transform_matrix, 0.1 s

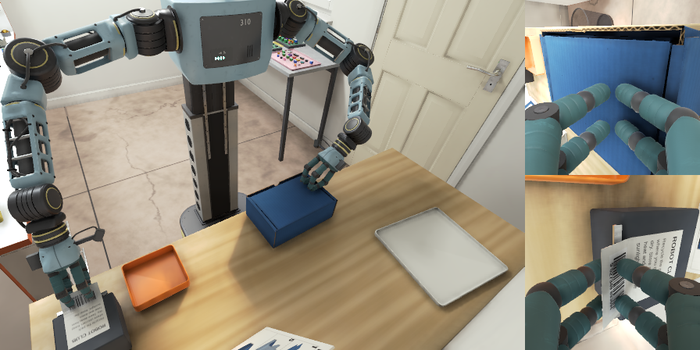R 498 -565 869, 50 2 -87, 87 4 50, 4, tips 19 -9 131, 19 11 131, -19 10 131, -19 -10 131. L 446 104 878, 1 -72 -69, -3 69 -72, 3, tips 19 10 131, 19 -10 131, -19 -10 131, -19 10 131. Base. Camera 951 -404 1513, -63 41 -66, 50 86 5
right matrix: -0.043 0.866 0.499 0.498 0.999 0.039 0.018 -0.565 -0.004 0.499 -0.867 0.869; gripper: 0.004; thumb: 0.019 -0.009 0.131; index: 0.019 0.011 0.131; middle: -0.019 0.010 0.131; ring: -0.019 -0.010 0.131
left matrix: -1.000 -0.027 0.006 0.446 -0.023 0.694 -0.720 0.104 0.015 -0.720 -0.694 0.878; gripper: 0.003; thumb: 0.019 0.010 0.131; index: 0.019 -0.010 0.131; middle: -0.019 -0.010 0.131; ring: -0.019 0.010 0.131
base: 0.000 0.000 0.000

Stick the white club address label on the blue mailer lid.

right matrix: -0.043 0.866 0.498 0.498 0.999 0.039 0.018 -0.564 -0.004 0.498 -0.867 0.869; gripper: 0.000; thumb: 0.019 -0.005 0.131; index: 0.019 0.007 0.131; middle: -0.019 0.007 0.131; ring: -0.019 -0.005 0.131
left matrix: -1.000 -0.031 0.002 0.446 -0.023 0.694 -0.720 0.104 0.021 -0.719 -0.694 0.876; ring: -0.019 0.023 0.135
